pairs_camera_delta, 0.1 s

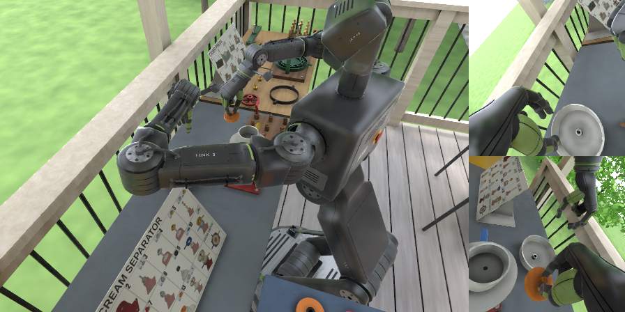R -9 -169 1104, -2 71 71, -86 35 -38, 1, tips 15 36 124, 16 59 125, 7 45 63, -10 43 56, -22 42 51. L -174 -107 1014, 1 69 72, 54 60 -59, 36, tips 15 -21 124, 24 -73 125, 6 -72 126, -10 -40 66, -21 -39 60. Base. Camera 964, -1 -69 -72

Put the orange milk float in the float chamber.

R: position x=+25 y=+4 z=-48 rotation rx=-0.4 ry=+1.9 rz=+1.6 grip=-1 thumb thumb_x=+2 thumb_y=+14 thumb_z=-5 index index_x=+2 index_y=-13 index_z=-5 middle middle_x=+0 middle_y=+0 middle_z=+1 ring ring_x=+0 ring_y=+0 ring_z=+0 little little_x=+1 little_y=-1 little_z=+0 | L: position x=+0 y=+0 z=+0 grip=-1 thumb thumb_x=+0 thumb_y=+0 thumb_z=+0 index index_x=+0 index_y=+0 index_z=+0 middle middle_x=+0 middle_y=+0 middle_z=-1 ring ring_x=+0 ring_y=+0 ring_z=+0 little little_x=+0 little_y=+0 little_z=+0 | base forward=+0 left=+0 turn_left=+0.0
